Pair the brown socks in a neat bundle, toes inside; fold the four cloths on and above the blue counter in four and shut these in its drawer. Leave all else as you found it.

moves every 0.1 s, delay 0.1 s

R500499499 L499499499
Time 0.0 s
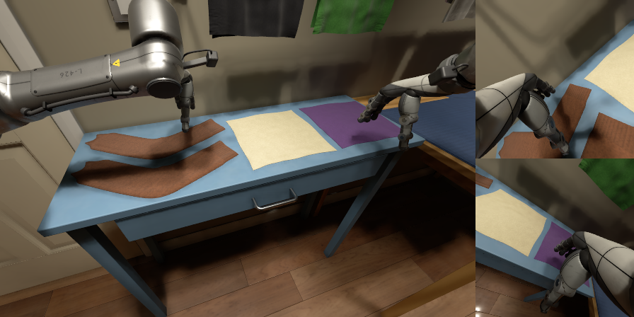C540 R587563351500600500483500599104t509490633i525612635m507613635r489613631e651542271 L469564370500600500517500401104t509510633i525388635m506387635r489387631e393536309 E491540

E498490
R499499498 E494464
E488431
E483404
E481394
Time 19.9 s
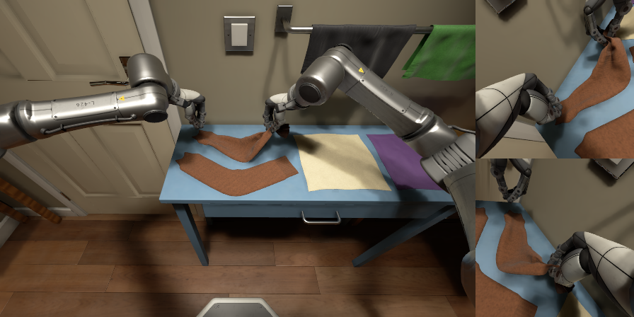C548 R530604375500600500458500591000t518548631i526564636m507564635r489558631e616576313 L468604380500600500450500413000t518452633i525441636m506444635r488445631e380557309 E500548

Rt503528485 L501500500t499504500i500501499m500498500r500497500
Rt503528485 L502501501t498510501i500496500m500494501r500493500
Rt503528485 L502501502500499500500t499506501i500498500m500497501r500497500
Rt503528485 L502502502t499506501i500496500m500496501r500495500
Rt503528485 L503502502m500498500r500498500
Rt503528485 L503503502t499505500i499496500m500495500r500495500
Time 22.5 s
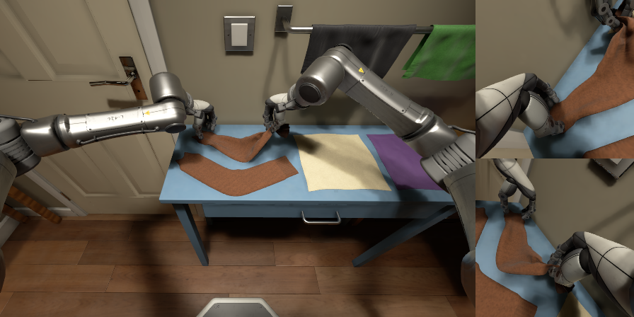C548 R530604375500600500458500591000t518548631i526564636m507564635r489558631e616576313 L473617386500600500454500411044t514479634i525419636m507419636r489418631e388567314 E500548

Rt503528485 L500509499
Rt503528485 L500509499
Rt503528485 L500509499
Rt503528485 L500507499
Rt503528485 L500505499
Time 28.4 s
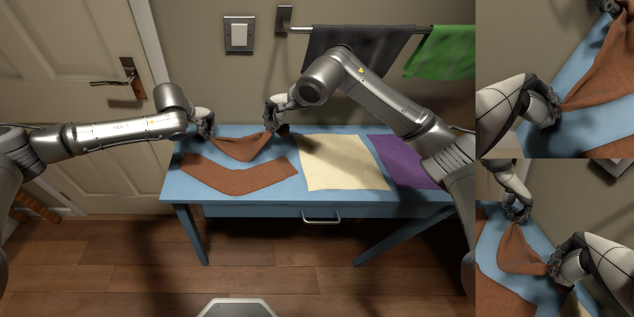C548 R530604375500600500458500591000t518548631i526564636m507565635r489558631e615576313 L473623387500600500454500411000t518453632i527438635m506437635r489442632e388571313 E500548

Rt503528485 Lt503471485
Rt503528485 Lt503471484
Rt503528485 Lt503471484i495520491r500501500
Rt503528485 Lt503471484
Rt503528485 Lt503471484
Rt503528485 Lt503471484
Rt503528485 Lt503471484
Rt503528485 Lt503471484
Rt503528485 Lt503471484
Rt503528485 Lt503471484
Rt503528485 Lt503471484
Rt503528485 Lt503471484
Rt503528485 Lt503471484
Rt503528485 Lt503471484
Rt503528485 Lt503471484
Rt503528485 L499498498t503471484
Rt503528485 L498494498t503471484
Rt503528485 L498489497t503471484
R500498499t503528485 L497485496t503471484
R500497499t503528485 L496483495t503471484e496488500
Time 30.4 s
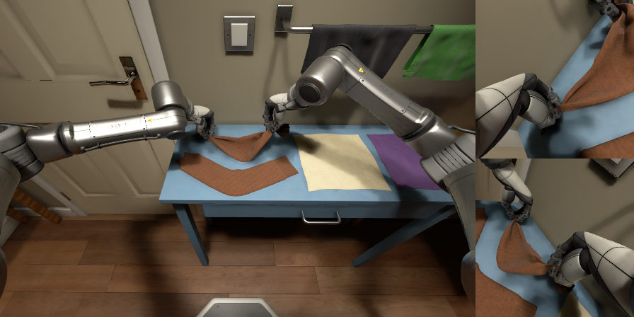C548 R530604375500600500458500591000t518548632i526564636m507564635r489558631e616576313 L473621386500600500454500411000t518453632i526438635m506437635r489443632e387569313 E500548

Rt503528485 L496482495500501500500t503471484e496487500
R500497498t503528485 L496482495t503471484e496487500
Rt503528485 L496481494500501500500t503471484
R500496497t503528485 L495480493500501500500t503471484
R500494496t503528485 L495480491500501500500t503471484
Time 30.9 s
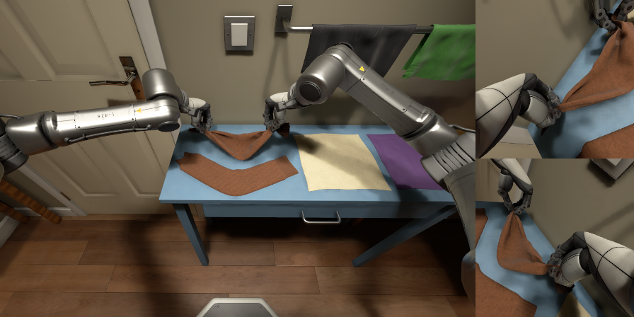C548 R530603375500600500458500591000t518548632i526564636m507564635r489558631e616576313 L471612384500600500453500411000t518453632i526438635m506437635r489443632e384563312 E500548

R499492493t503528485 L494479489500502500500t503471484
R499491490t503528485 L494478488t503471484
R499491488t503528485 L494479487t503471484
R499490487t503528485 L495481486499501500500t503471484
R500491486t503528485 L495484486t503471484
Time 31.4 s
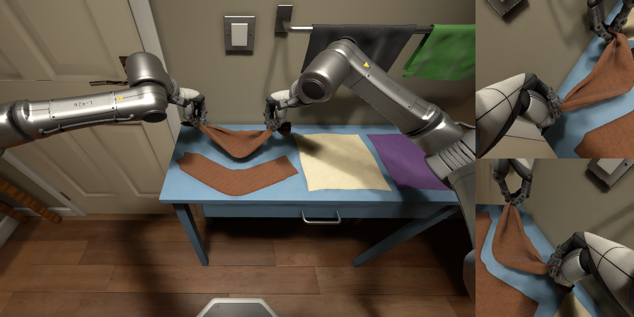C548 R530599371500600500458500591000t518548632i526564636m507564635r489558631e617574313 L468601378500600501452501413000t518453632i526438635m506437635r489443632e379556309 E500548

R500493486t503528485 L497487485500501500500t503471484
R500494486t503528485 L499490484t503471484
R500494485t503528485 L500493484t503471484
R500495483t503528485 L500495483t503471484
R500496481t503528485 L500496482t503471484
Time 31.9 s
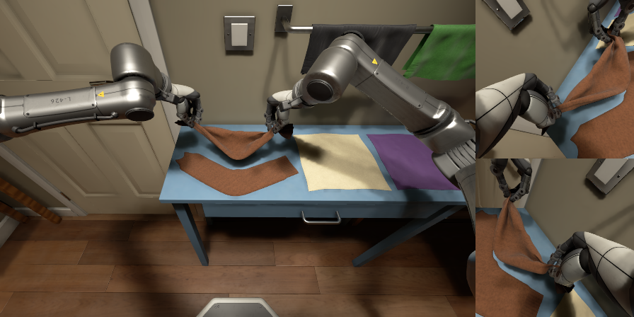C548 R530595364500600500458500591000t518548632i526564636m507564635r489558631e619572312 L466595371500600501450501413000t518453632i526438635m506437635r489443632e375552305 E500548

R500496481t503528485 L500496482t503471484
R500496483t503528485e501502498 L500496483t503471484
R500497486t503528485 L500497486t503471484
R500498489t503528485 L500499489t503471484
R500499493t503528485 Lt503471484
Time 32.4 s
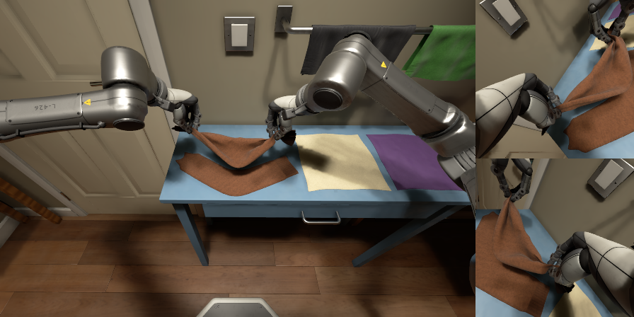C548 R530594356500600500458500591000t518548632i526564636m507564635r489558631e620572311 L466594363500600501450501413000t518453632i526438635m506437635r489443632e373551303 E500548

Rt503528485 L500499497t503471484
Rt503528485 Lt503471484
Rt503528485 Lt503471484
Rt503528485 Lt503471484
Rt503528485 Lt503471484
Rt503528485 Lt503471484
Rt503528485 Lt503471484
Rt503528485 Lt503471484
Rt503528485 Lt503471484
Rt503528485 Lt503471484
Rt503528485 Lt503471484
Rt503528485 Lt503471484
Rt503528485 Lt503471484
Rt503528485 Lt503471484
Rt503528485 Lt503471484
Rt503528485 Lt503471484
Rt503528485 Lt503471484
Rt503528485 Lt503471484
Rt503528485 Lt503471484
Rt503528485 Lt503471484
Rt503528485 Lt503471484
Rt503528485 Lt503471484
Rt503528485 Lt503471484
Rt503528485 Lt503471484
Rt503528485 Lt503471484
Rt503528485 Lt503471484
Rt503528485 Lt503471484
Rt503528485 Lt503471484
Rt503528485 Lt503471484
Rt503528485 Lt503471484
Rt503528485 Lt503471484
Rt503528485 Lt503471484
Rt503528485 Lt503471484
Rt503528485 Lt503471484
Rt503528485 Lt503471484
Rt503528485 Lt503471484
Rt503528485 Lt503471484
R500500498t503528485 L500500498t503471484
R500501495t503528485 L500501495t503471484
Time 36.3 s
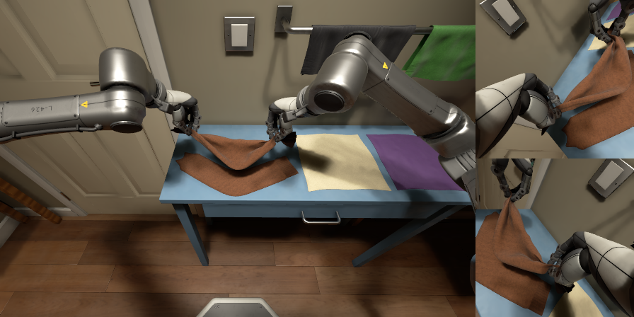C548 R530594354500600500458500591000t518548632i526564636m507564635r489558631e621572311 L466594361500600500450500413000t518453632i526438635m506437635r489443632e372551302 E500548

R500503492t503528485 L500503492t503471484
R500505489t503528485 L500505489t503471484
R500507488t503528485 L500506488t503471484
R501508487t503528485 L500508487t503471484
R500508487t503528485 L501509487t503471484
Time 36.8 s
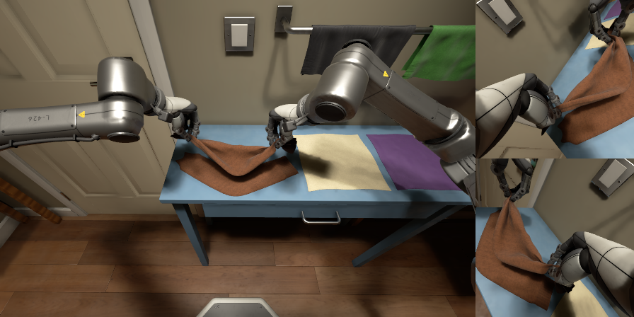C548 R530597350500600500458500591000t518548632i526564636m507564635r489558631e622573310 L466597357500600500451501413000t518453632i526438635m506437635r489443632e371553301 E500548

R500508489t503528485 L501509489t503471484
R500508490t503528485 L500509490t503471484
R500509491t503528485 L500509491t503471484e500503499
R500510492t503528485 L500509492t503471484
R500510493t503528485 L500509493t503471484
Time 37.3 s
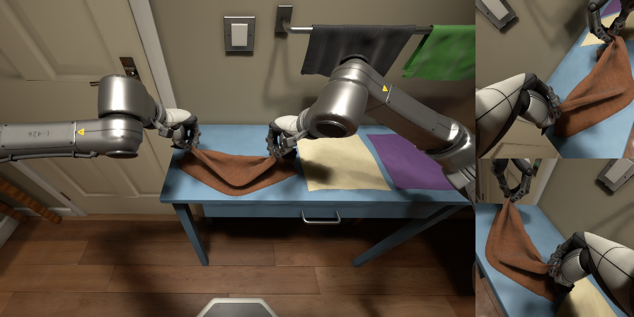C548 R530602345500600500458500591000t518548632i526564636m507564635r489558631e623575308 L466602352500600500450500413000t518453632i526438635m506437635r489443632e370556299 E500548

R500510494t503528485 L500510494t503471484
R500510495t503528485 L499510495t503471484
R500510497t503528485 L499510497t503471484
R500510500t503528485 L499511500t503471484
R501511503t503528485 L500511503t503471484
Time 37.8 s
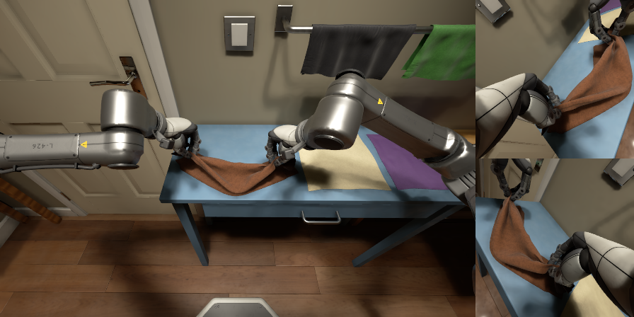C548 R530607343500600500458500591000t518548632i526564636m507564635r489558631e624578306 L466607350500600500450500413000t518453632i526438635m506437635r489443632e369559297 E500548

R501511505t503528485e499510496 L499511506t503471484
R501511506t503528485 L499511507t503471484
R500510507t503528485 L499511506t503471484
R501510506t503528485 L499510505t503471484
R501510505t503528485 L499509505t503471484
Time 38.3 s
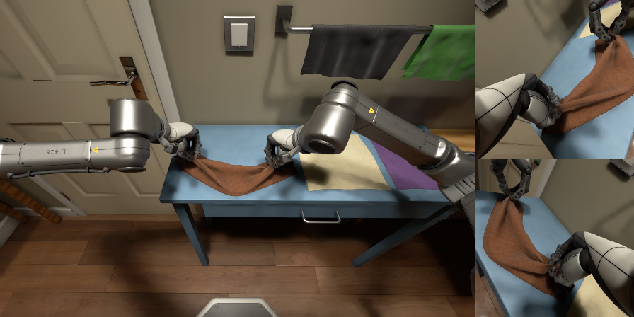C548 R530614346500600500458500591000t518548632i526564636m507564635r489558631e624582304 L466614353500600500450500413000t518453632i526438635m506437635r489443632e370563297 E500548

R501510504t503528485 L499509505t503471484
R501510504t503528485 L499510504t503471484
R500509504t503528485 L499510504t503471484
R500509503t503528485 L499509503t503471484
R501508503t503528485 L500507503t503471484
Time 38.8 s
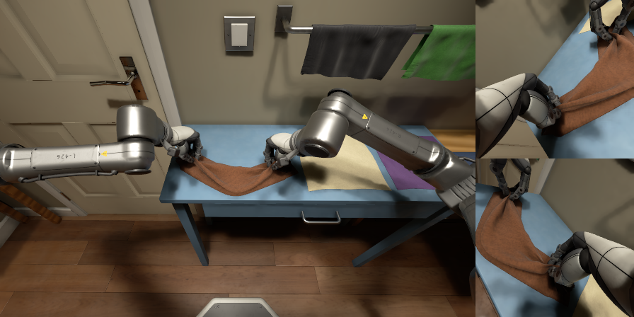C548 R530619349500600500458500591000t518548632i526564636m507564635r489558631e624585303 L465619356500600500450500413000t518453632i526438635m506437635r489443632e370567297 E500548

R501506502t503528485 L500506502t503471484
R500503501t503528485m499488495 L500504501t503471484
Rt503528485 Lt503471484
Rt503528485r500499500 Lt503471484
Rt503528485m500488495 Lt503471484
Rt503528485 Lt503471484
Rt503528485i495478491 Lt503471484
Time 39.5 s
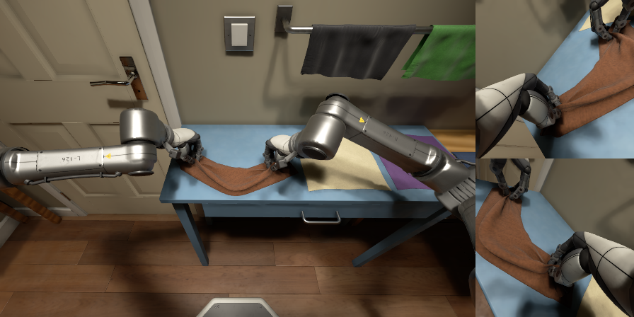C548 R530622350500600500458500591000t518548631i526564636m507563635r489557631e624586302 L465622357500600500450500413000t518453632i526438635m506437635r489443632e371569297 E500548

Rt503528485 Lt503471484
Rt503528485 Lt503471484
Rt503529485i497477490 Lt503471484
Rt503529485 Lt503471484
Rt503529485i497476490 Lt503471484
Rt503529484m499488494r500499500 Lt503471484
Rt503529484 Lt503471484
R500500499t502524488i497479491m499490495 Lt503475488i495518493m500510496
Rt501518492i498483493m500492497 L500500498t502478490i496516494m500509496
R500501498t501516493i499484494m500493497 L500501498t501482493i497514495m500507497
Rt500508497i500488496m501495498r500502500 Lt501487495i499512496m500506498r500501500
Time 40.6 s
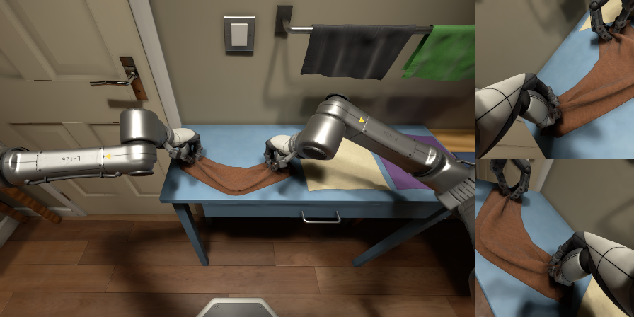C548 R530622350500600500458500591000t518548632i524565636m506562635r489556631e624586302 L465622357500600500450500413000t518453632i525437635m506438635r489443632e371569297 E500548

R500501498t499496501i500495498m500499499r500506500 L500501498t501489496i498511496m500506498
Rt498491502i499499499m500501500r500507500 Lt500495498i499507497m500503498r500498500
Rt498490502 Lt499504500i499502499m500500499r500494500
Rt499492502m500502501 Lt498508502i500499500m500499500r500493500
Rt499495500i500502500m501504500r500503500 Lt498509502i500498501m500498501r500494500
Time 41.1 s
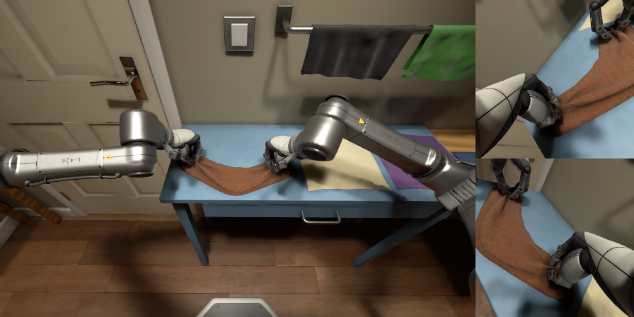C548 R530622350500600500458500591007t517540634i525563635m506562635r489563631e624587302 L465622357500600500450501413001t518455633i525438635m506438635r489441632e371569297 E500548

Rt500498500m501505500 Lt498510502i500496501m500496501r500495500
Ri500502500 Lt499505500i500495500m500495500
Ri500502500m500503501 Lt500501500m500496500
Li500496500
Lm500498501
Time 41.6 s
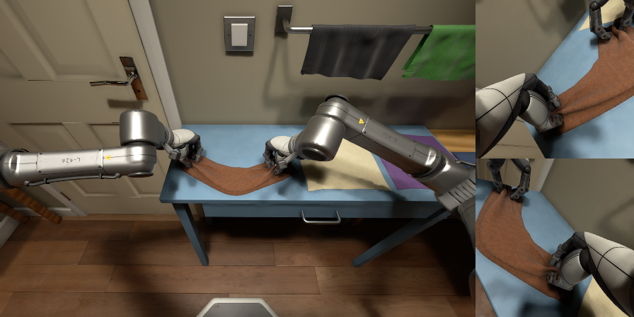C548 R530622350500600500458500591014t516535635i525565635m507566635r489566631e624587302 L465622357500600500450500413015t516466634i525434635m506434635r489434632e371569297 E500548

Rt500498500i500503501m500504501r500503500 Lt500502500i500495501m500496501r500498500
Ri500504501 Lm500496501
Rt500497500i500504500m500505501r500503500 Lt500503500i500495501m500495501r500497500
Rt500497500i501505500m500505501r500503500 Lt500503499i500494500m500494500r500497500
Rm499505501r500502500 Lt500502500
hold
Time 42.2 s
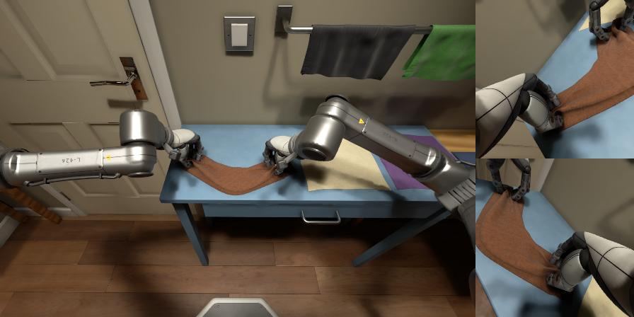C548 R530622350500600500458500591022t516532634i525570635m507570635r489570631e624587302 L465622357500600500450501413023t516468634i525429635m506429635r489430632e371569297 E500548

Rt500498500i500503500m500505501r500502500 Lt499503500i500495500m500496500r500497500
Rt500497500i500503500m500505500
Rr500502500
Li501499501m501499501
Rt500497500i499502500m500504501r500503500 Lt500503500i501497501m501497501r500497500
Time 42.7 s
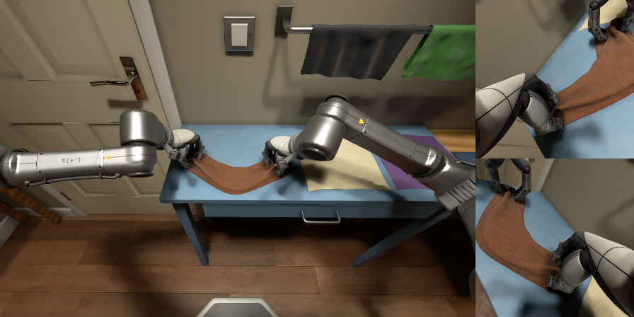C548 R530622350500600500458500591030t515529634i525575636m506575635r489573631e624587302 L465622357500600500450500413031t515471634i525424635m506424635r489426632e371569297 E500548

Lm500498501
Rt500497500i499503500m500504501r500503500 Lt499504500i500495500m500496500r500496500
Rt500497500i500504500m501504501r500503500 Lm500496500
Rm501504500
Lt500501500
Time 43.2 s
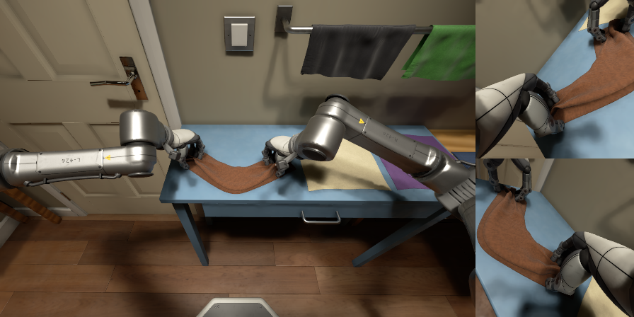C548 R530622350500600500458500591037t514525634i524579635m507578635r489577631e624587302 L465622357500600500450501413039t514475634i525420635m507420635r489422632e371569297 E500548

Rt500497500i500502500m500505500r500502500 Lt499503500i500496500m500497500r500497500
Rr500502500
Rt499497500i500503500m500504501r500503500 Lt499504500i499495500m499496501r500497500
Rt500497500i500503500m500504501r500503500 Lt499503500i499496500m499496501r500497500
hold
hold
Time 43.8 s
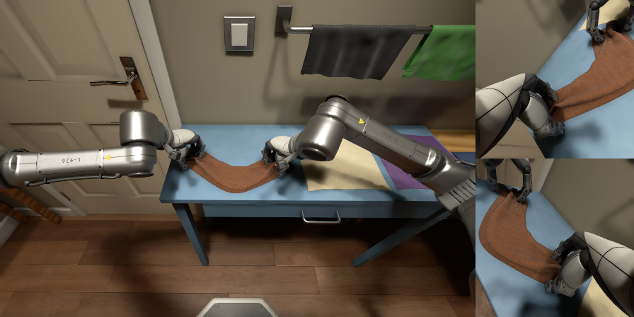C548 R530622350500600500458500591046t514521634i525583635m507583635r489582632e624587302 L465622357501600500450501413048t514480634i524415635m506416635r489417632e371570297 E500548

Rt500497500i500501500m499504500r500503500 Lt500503500i500496500m500495500r500497500
Rm499505500
Li501497501
Rm500502500 Li501499501m501498500
Rt500497500i500503500m500503500r500503500 Lt500503500i501498500m501497500r500497500
hold
Rt500497500i501504500m501502500 Lt499504500i500496500m500496500r500497500
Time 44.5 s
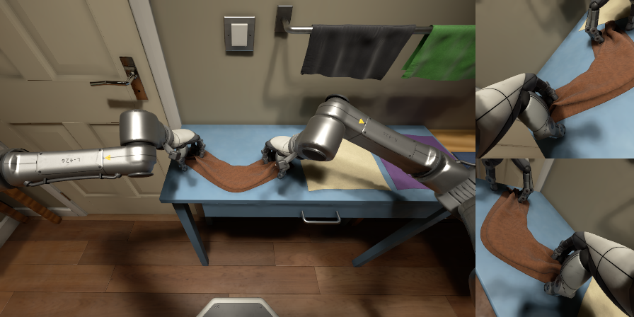C548 R530622350500600500458500591053t513517634i525585635m506588635r489585631e624587302 L465622357501600500450501413056t513484634i525412636m507411635r489414632e371570297 E500548

Rt500497500i501505500m501503500r500503500 Li500496500m500496500r500497500
Rm501502500
Ri500503500 Lt500501500
Rt500497500i500504500m500502500r500503500 Lt500503500i500496500m500497501r500498500
Rr500502500 Li499497500
L500499500
Ri499501500
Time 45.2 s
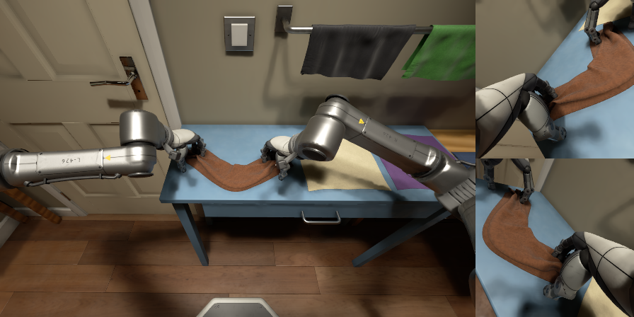C548 R530622350500600500458500591065t512511634i525593635m507593635r489591631e624587302 L465622357501600500450501413067t512489634i525406635m507406636r489408632e371570297 E500548

Ri499499500 Lm499500500
Ri500498500m499500501 Li500501500
hold
R500497499m499499500 L500498499m500501500
R501493499500499500500i500499500m500499500 L500494499i501501500
R501488499 L500488498500501500500i501502500
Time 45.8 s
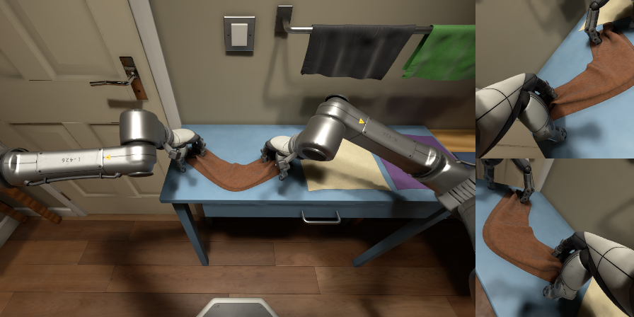C548 R530622350500600500458500591065t512511634i525592635m506592636r489591631e624586302 L465622357500600500450500413068t512490634i524406635m506406636r489408632e371569297 E500548

R501483499500499500500 L499483498500502500500m500501500
R501481499500498500500e500493504 L499480498500502500500i500501500
R502480498500498500500 L498479499500502500500
R504479498500498500500 L497478498500503500500
R508477499500497500500 L495477497500504500500
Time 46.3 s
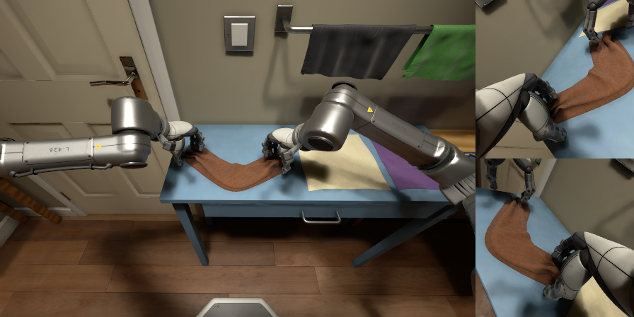C548 R531614349500600500455500589064t512511634i525591635m506592636r489591631e625582303 L464614356500600500448500415067t512490634i525408635m506407636r489408632e369563297 E500548

R513477498500496500500 L491476496500505500500
R520475498500495500500 L487476496500507500500e490471490
R525475498500495500500 L484475496500509500500e488470486
R528476498500494500500 L483475496500510500500
R527479498500494500500 L483478496500509500500
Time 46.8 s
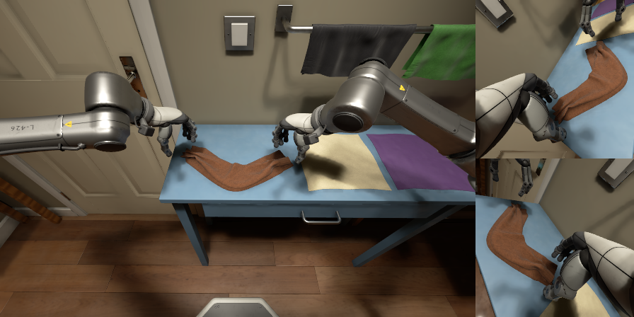C548 R539601349500600500449500586064t512511634i525591635m506592636r489591631e632573300 L459602355500600500439501421067t512490634i525408635m506407636r489408632e364550292 E500548

R523482499500496500500 L485482496500507500500
R517487499500497500500 L489487497499506500500
R509494499 L494493499
L498498500
hold
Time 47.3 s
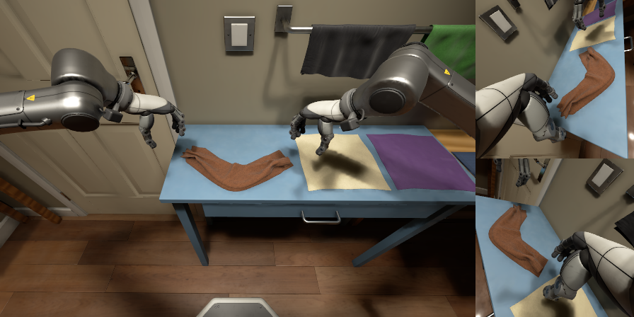C548 R549594349500600501443499582064t512511634i525591635m506592636r489591631e639567292 L452594354500600500429500429067t512490634i525408635m506407636r489408632e361541286 E500548

hold
hold
hold
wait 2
L500499500501503500500t500501500r500499500
R500499498 L501500501501507500500i500499500
